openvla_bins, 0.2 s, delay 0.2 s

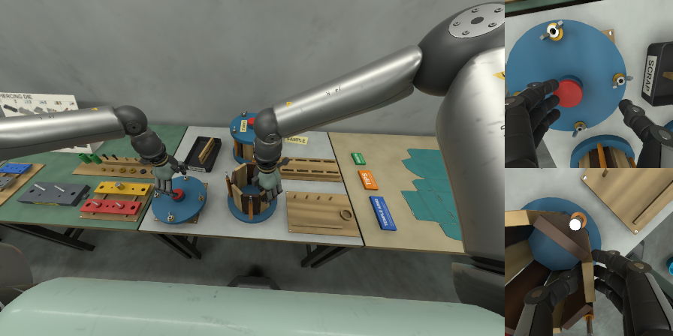R 49 92 616, 4 65 76, 66 55 -51, 7, tips 0 -14 144, 23 11 146, 0 11 146, -23 11 146. L -307 57 685, 1 56 83, 31 -79 53, 80, tips 0 50 145, 23 -48 147, 0 -48 147, -23 -47 147. Base. Camera 681, 0 -63 -78

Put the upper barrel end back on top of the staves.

128 128 128 128 128 128 0 128 128 128 128 128 128 128 128 128 128 128 128 127 130 127 127 123 124 162 128 128 128 128 128 128 128 128 128 128 128 128 128 128 128
